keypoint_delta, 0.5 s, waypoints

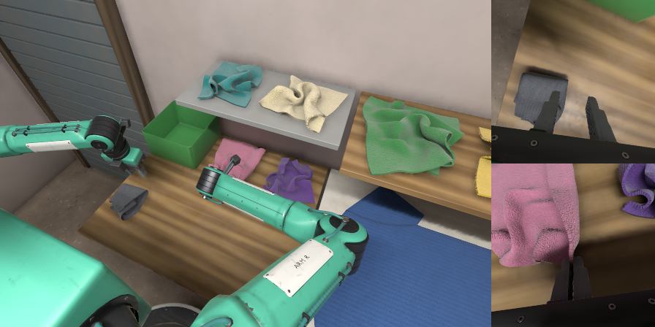R -55 769 556, 23 83 51, 88 5 -48, 3. L -366 674 552, 7 99 16, 97 -3 -24, 35. Base. Camera 808, -1 75 66, 100 1 0

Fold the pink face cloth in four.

R520489448483510487473514488 L500500500500500500500500500 B500500500
